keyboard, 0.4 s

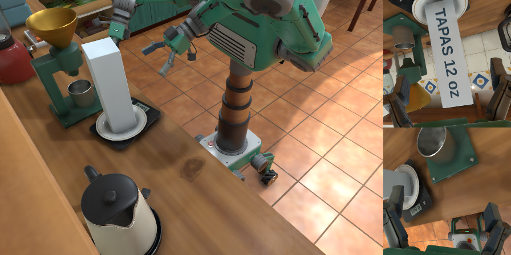R -319 602 905, -29 79 -55, -13 53 84, 116. L -134 506 733, -76 49 -43, 50 0 -87, 116. Camera 731, -1 74 67, 100 1 0

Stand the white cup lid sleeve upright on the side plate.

L> d15 r5 w8
